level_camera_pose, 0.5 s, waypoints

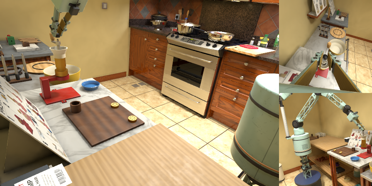R -394 163 962, -51 75 43, 64 -1 77, 20. Base. Camera 1299, 3 44 90, 100 -7 0
R401541490449575543564499577020 B500500500

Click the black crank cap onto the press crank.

R401545490449575543564499577009
